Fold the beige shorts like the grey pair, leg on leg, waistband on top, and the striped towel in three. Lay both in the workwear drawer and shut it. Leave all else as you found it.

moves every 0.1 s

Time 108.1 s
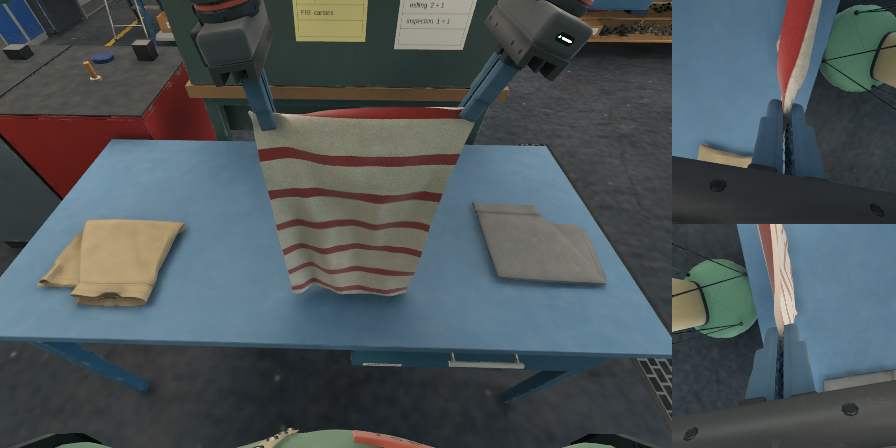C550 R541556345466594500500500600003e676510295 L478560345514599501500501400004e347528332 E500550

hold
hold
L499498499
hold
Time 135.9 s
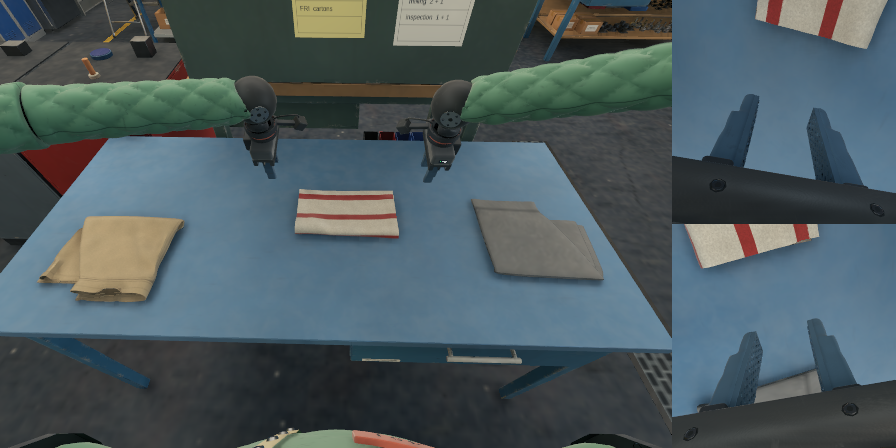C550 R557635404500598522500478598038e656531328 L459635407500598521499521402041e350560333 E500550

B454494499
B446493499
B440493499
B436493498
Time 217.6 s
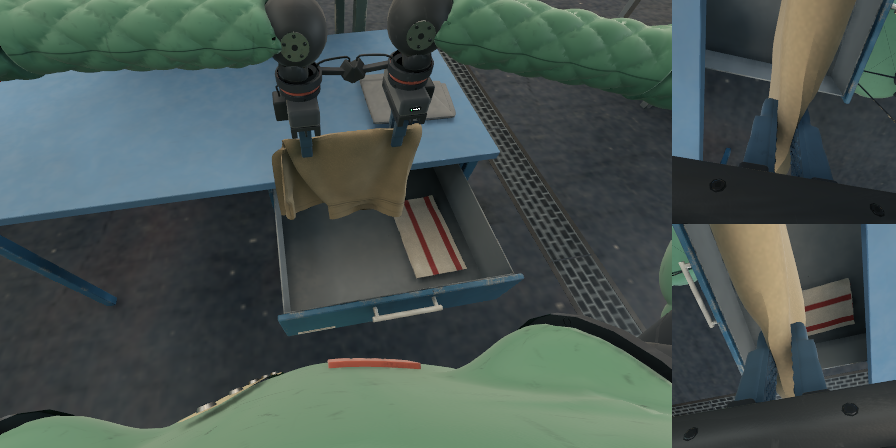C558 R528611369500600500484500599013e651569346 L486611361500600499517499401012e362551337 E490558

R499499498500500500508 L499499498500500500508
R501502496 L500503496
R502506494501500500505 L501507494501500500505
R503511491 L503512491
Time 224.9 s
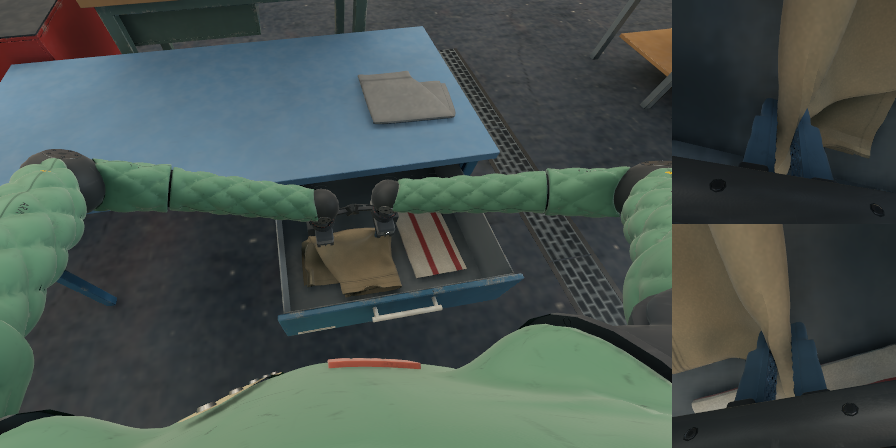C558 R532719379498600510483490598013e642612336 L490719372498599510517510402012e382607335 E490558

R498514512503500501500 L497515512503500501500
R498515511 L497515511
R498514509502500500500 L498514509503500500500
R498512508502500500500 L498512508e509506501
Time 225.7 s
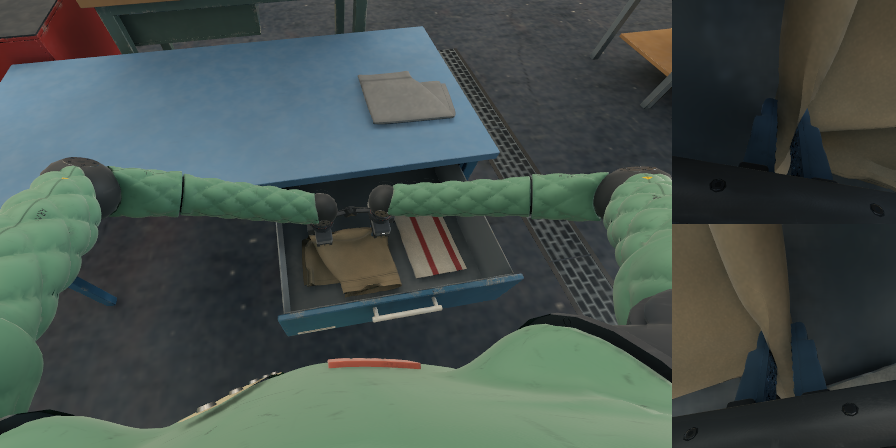C558 R531729386497599513483486598013e637617337 L488729378498599514517514402012e386611335 E490558

hold
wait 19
R500498499501500500512 L500499499501500500513
R499499501 L500499501
R499499503502500500529 L499499503502500500530
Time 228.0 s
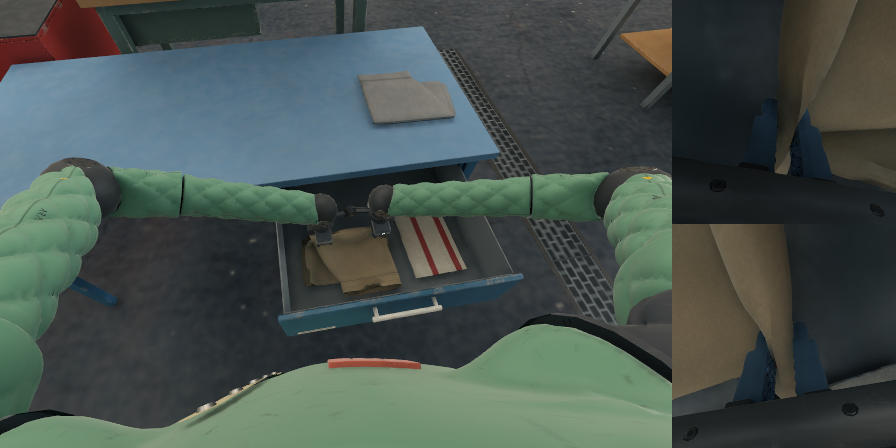C558 R531729386497599514483486598024e637617337 L488729378498599514517515403020e386611335 E490558

R498499506503500500500 L498500506
R498499508503500500516 L498500508503500501517
R497499509504500501500 L498499509504500501500
R498498510505500501512 L498497509505500501512
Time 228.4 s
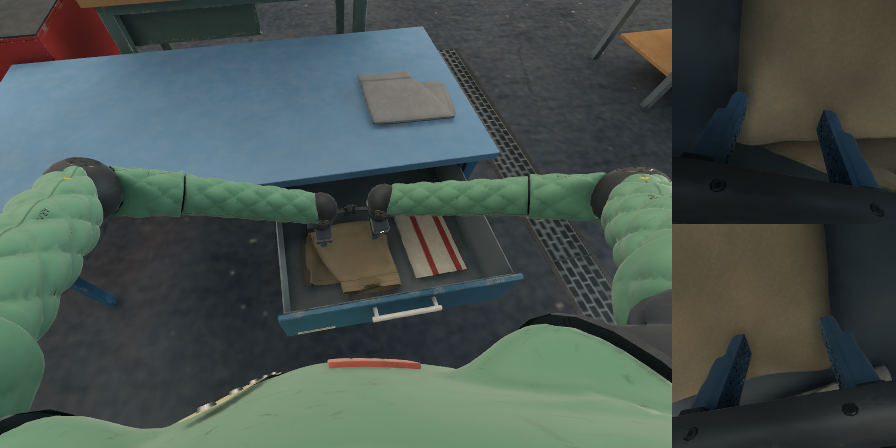C558 R530730389496598518483481597058e636617337 L488730382497598518517519403058e387611335 E490558

R498497510505500500500 L498497510505500500500
R498496510505500500500 L498496510505500500500
R498495510505500501500 L497495511505500501500
R498493510505500501500 L497493510505500501500
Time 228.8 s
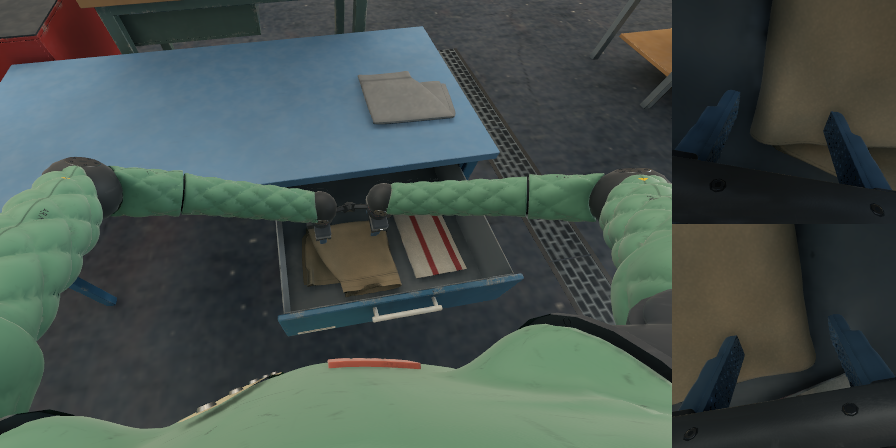C558 R529729394496597525483474595070e636618337 L487729387496597525517525405070e387611335 E490558

R498489506504500501500 L499489506505500501500e502495504
R499483500504500501500 L499483500504500501500
R501474493503500500500 L501473493
R501465486e511486500 L501466486501500500500
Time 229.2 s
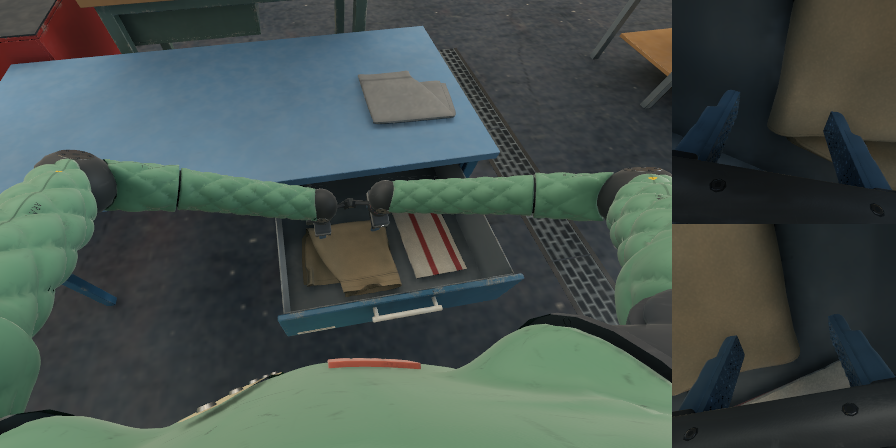C558 R529722395494595530484469594070e639615336 L487722387494595530516531406070e385607336 E490558

R503460481e514482500 L503461481500500500500
R503458477498500500495 L503458477498500500495
R504459474497500499500 L504458474497500499500e490481504
R503458474497500499492 L504458474498500499490
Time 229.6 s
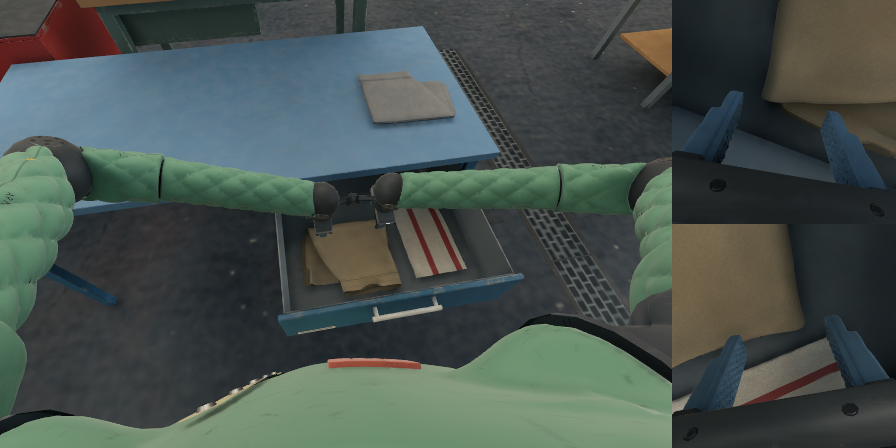C558 R531705386495596529484471594065e646607335 L488705378495596529516529406065e379599337 E490558

R503463475 L503463476
R503468478 L503468479499500500500
R502475482 L503476482
R502483488 L501484487
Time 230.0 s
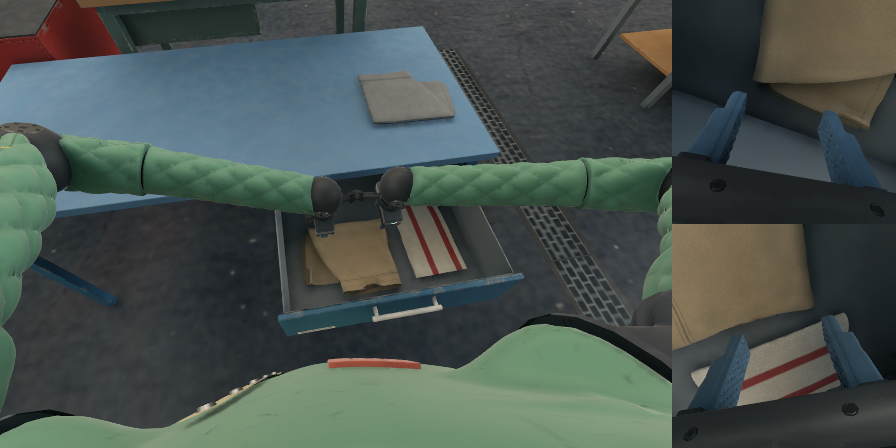C558 R532692377495596528484472595060e652602333 L490692370496596528516528405060e376594338 E490558

R500491493 L500491493
R499496497
hold
L499498499
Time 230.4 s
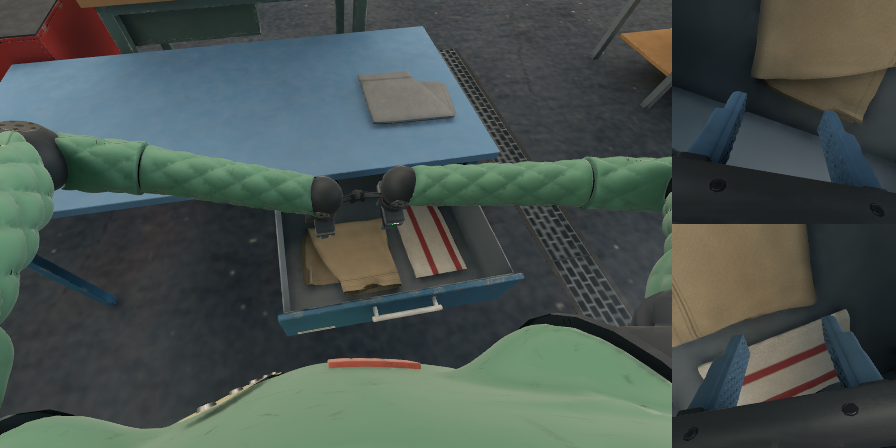C558 R533690376495596527484472595060e652602332 L490690368496596527516528405060e375594337 E490558

R500498498500500500497
R505495492502500500500 L499494498
R510492485503500501500 L499489498499500500500
R517488476505500501496 L497482498498500500500e498488503
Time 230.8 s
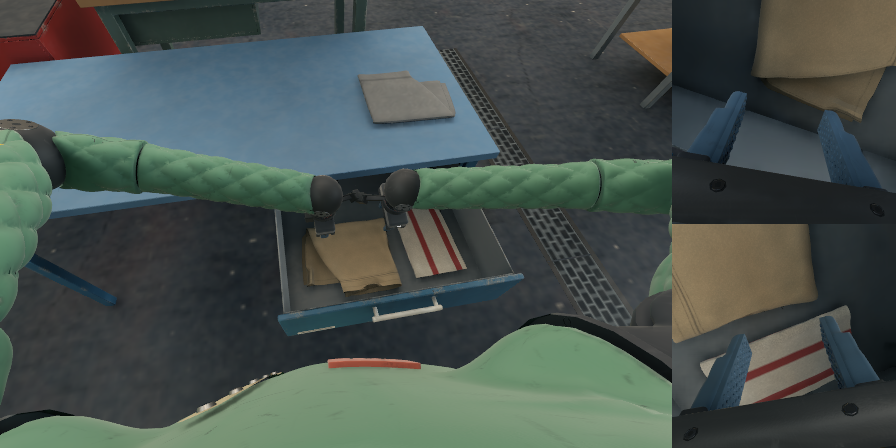C558 R535688373495596529484470594057e655600330 L490688368496596527516527405060e375592337 E490558

R523486470506500501491 L494478497498500500500e494485502
R526487467507500501500 L490476495498500500500e490485499
R524489468507500501495 L488477494498500500500e488487497
R524491467507500501500 L486476494497500499500e486485496
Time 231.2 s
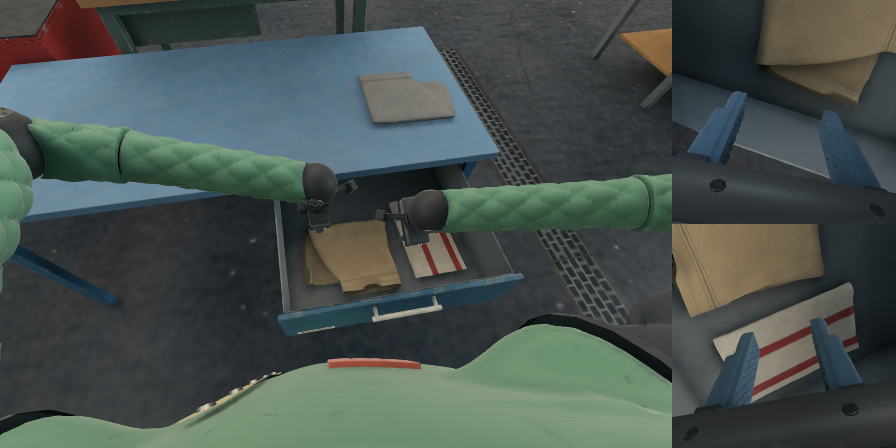C558 R545684360493592538484461591043e666595318 L486679367496597524516524404060e370586337 E490558

R525493467507500501494 L485477494497500499500
R526495466507500501500 L483475495498500500500
R526497466507500501494 L482475493498500500504
R528500465508500501500 L477474492497500500500
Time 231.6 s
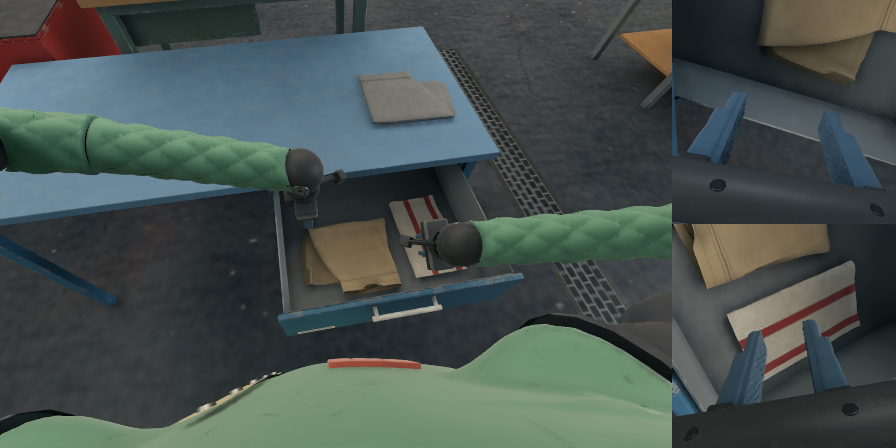C558 R556682347491588547485452586031e677588304 L480669364496598521517521404060e362579334 E490558

R528502465509500501494 L472475490497500500506
R529504464508500501500 L467474489497500500500
R529505463508500501494 L463473489498500499503e468479477
R526506466508500501500 L461475488498500499500e467478474
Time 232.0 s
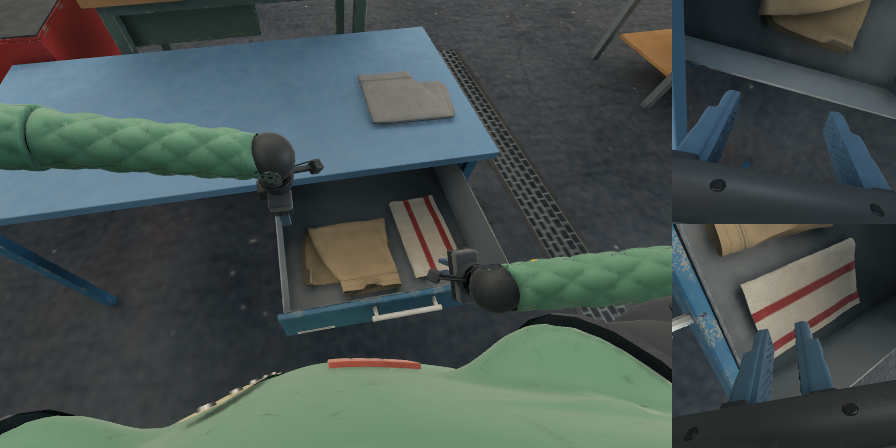C558 R568683332490581558486442580019e684580291 L466658361497599517517517403069e349571326 E490558

R524507469508500501494 L460477488497500500500
R521509474508500501500 L460479488497500500500
R516509479508500502497 L461481489498500500505
R513511482508500501500 L460483489497500500500
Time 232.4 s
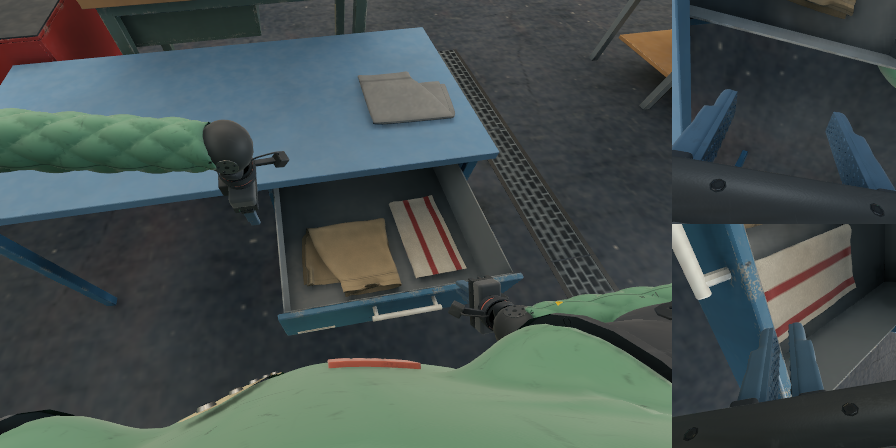C558 R578687322488574567488432573010e688576284 L450650356498599514517514402074e335564312 E490558

R512512483507500501500 L460484490497499500503e472486466
R510514485507500501500 L460485490497499500500e474484466
R509516487507500501490e497512502 L459486489497500500500
R506519490507500501500e496516504 L458487489
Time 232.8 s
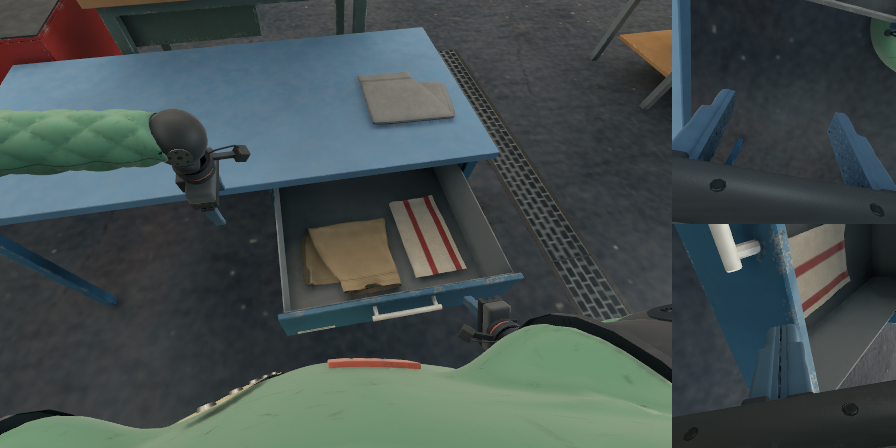C558 R583694316487566574489425565000e687579283 L433643352498600509517510402077e323557296 E490558

R504519494507500501500e494519504 L460489489498500500503
R502522497507500501500 L459490489497500499500
R500525501507500501500 L459492489496500499500
R499529505507500501500 L458493487496500500500
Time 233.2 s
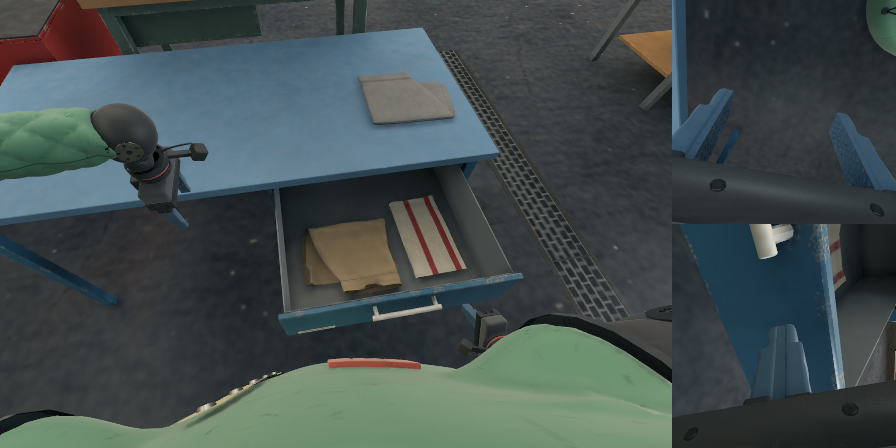C558 R584704315485558580490418557000e685589284 L416640348499600505517505402080e314554278 E490558

R499530508507500501500 L460494487496500500500
R498527508506500501500 L466495489496500500500
R498519506504500500500 L477497492
R499511504 L487498496499500500500
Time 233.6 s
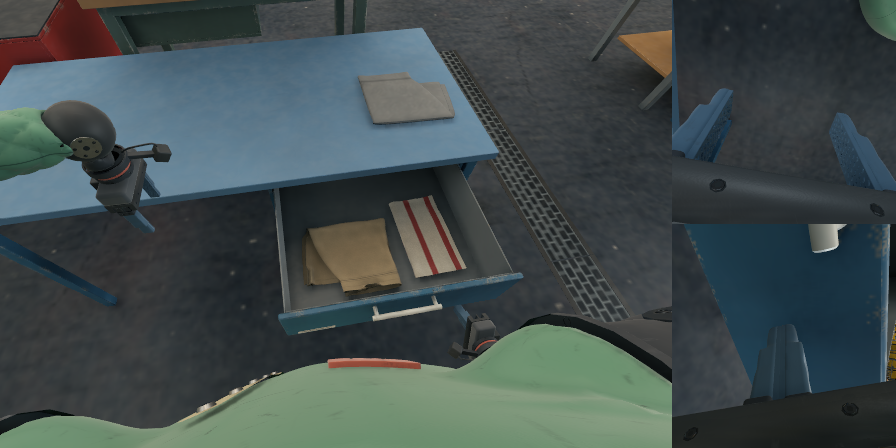C558 R583715319484550585491414550000e681600286 L403638344500600501517501401080e310553264 E490558

hold
L500499499
hold
hold
hold
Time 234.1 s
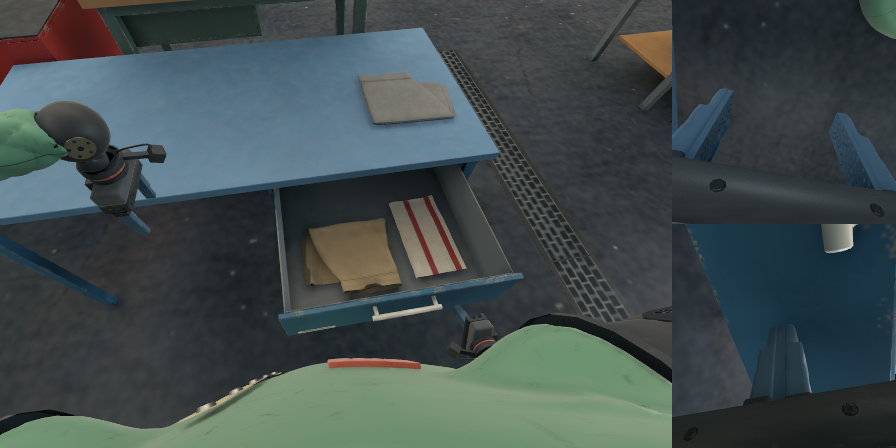C558 R583716319485550585491414549000e680601286 L401638343500600500517500401080e309553262 E490558

R500499503
R499499507
R498499510e497501508
R498499510
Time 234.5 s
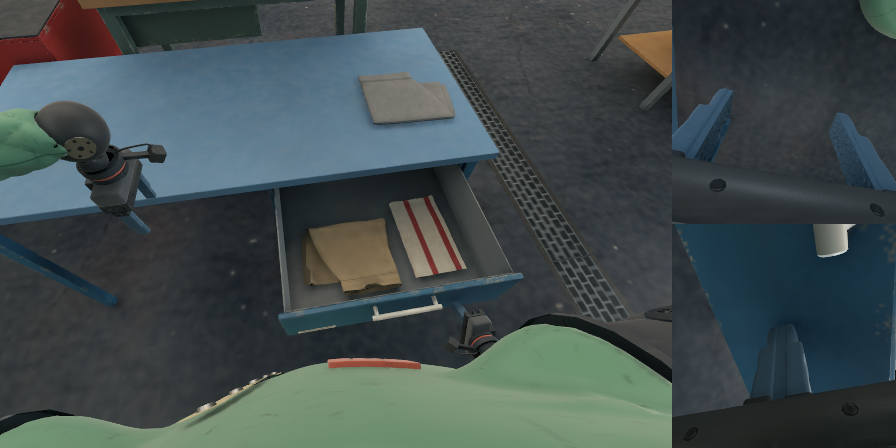C558 R583716322485550585491414549000e680601288 L402638343500600500517500401080e309553263 E490558

R498498510
R498498509
R498499509
R498499511
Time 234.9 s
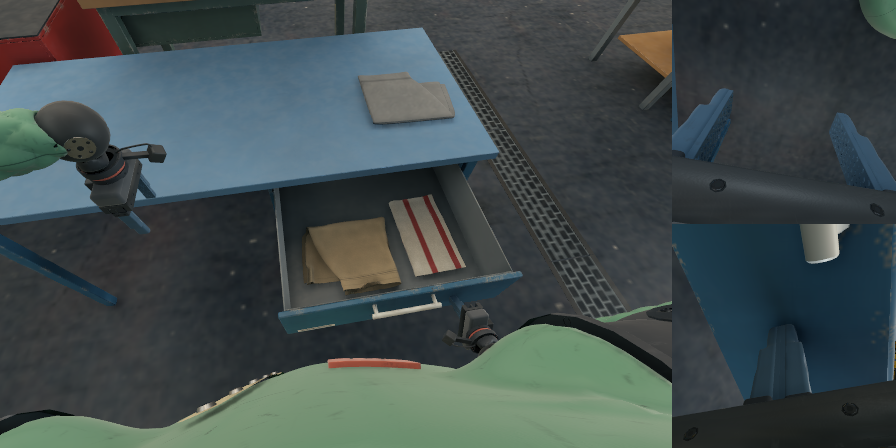C558 R582716326485550585491414550000e679600289 L402638343500600500517500401080e309553263 E490558

R497499514
R497499516
R497499518
R496499519
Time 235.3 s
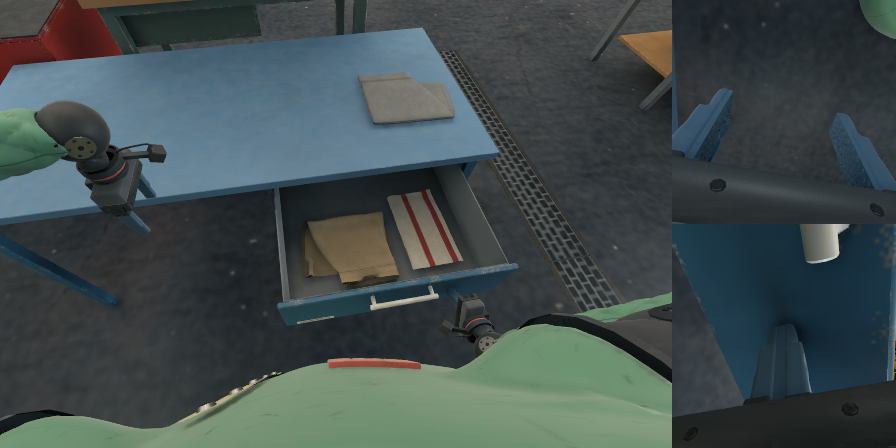C558 R581716332485551585491414550000e679600290 L402638343500600500517500401080e309553263 E490558

R496499522
R495499524
R495499526
R495499526
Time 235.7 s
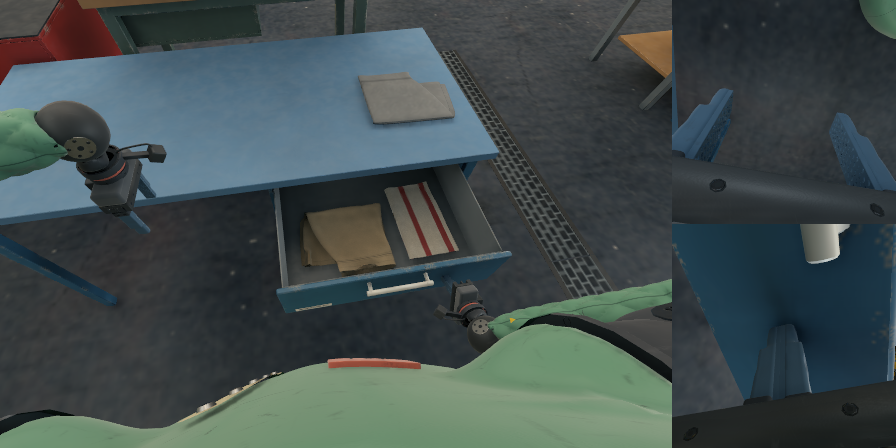C558 R579716342485551585491414550000e678601293 L402638343500600500517500401080e309553263 E490558

R495499526e494503512
R495499525
R495498526
R495498525
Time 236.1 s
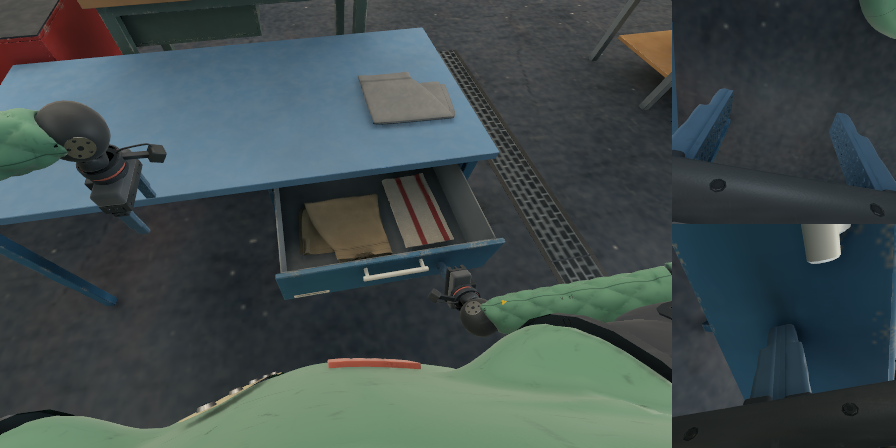C558 R577716352485551585491414550000e676601296 L402638343500600500517500401080e309553262 E490558

R496498525
R496498525
R495498525
R495498526e493504512
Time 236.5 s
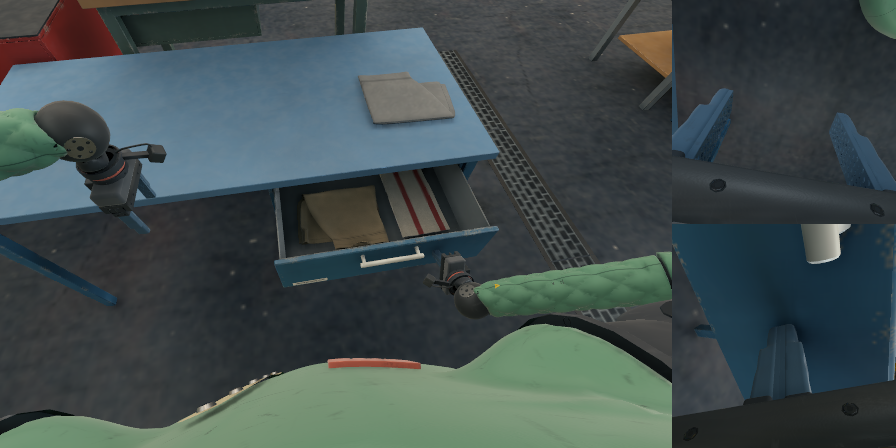C558 R575716363485551585491414550000e675602299 L402638343500600500517500401080e309553262 E490558

R495498526e492504513
R495498525e493504512
R495498525e493505510 Le501497505
R496498526e492505511
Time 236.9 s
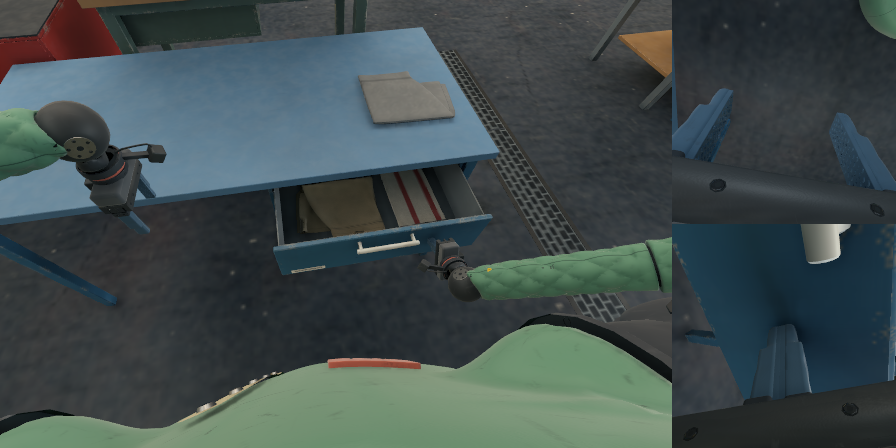C558 R573716373485551585491414550000e672603303 L402638343500600500517500401080e310553262 E490558

R496498525e492505511
R496498525e492505511
R496498525e492505511
R496498525e491505512
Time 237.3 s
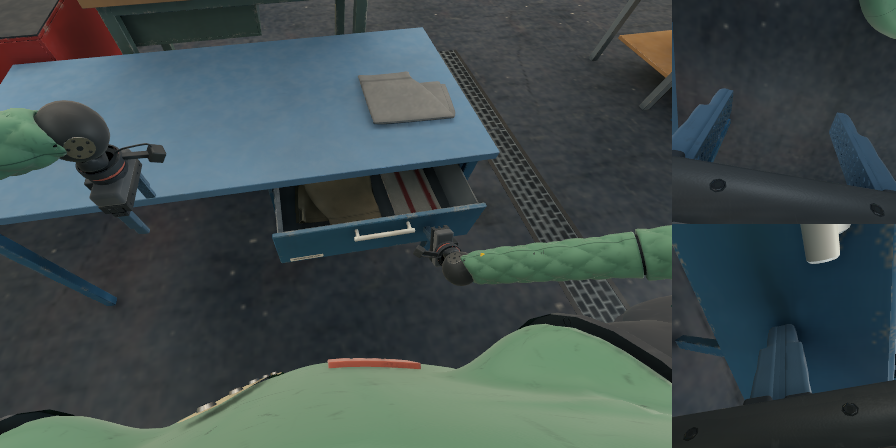C558 R572716383485551585491414550000e670604307 L402638343500600500517500401080e310552262 E490558

R496498524e491505512
R496498524e491505512
R496498525e490506512
R496499525e490506512
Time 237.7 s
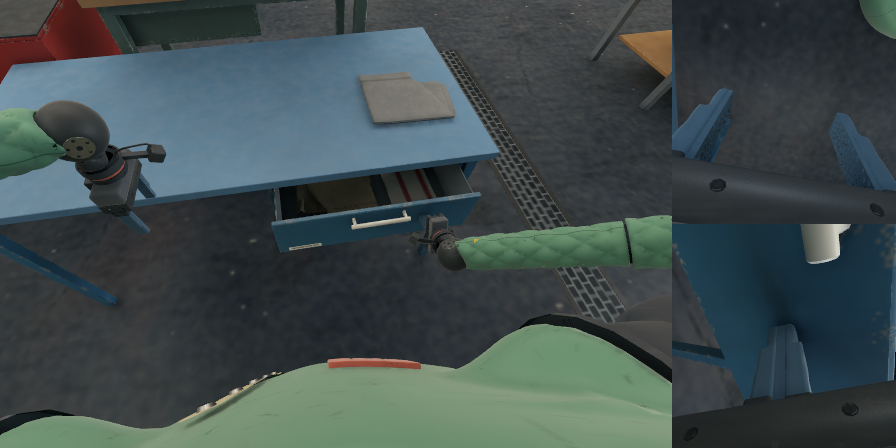C558 R570716393485551585491414550000e667605311 L402638343500600500517500401080e310552262 E490558

R496499525e490505512
R496499525e489506512
R496499525e489506512
R496498524e490505512
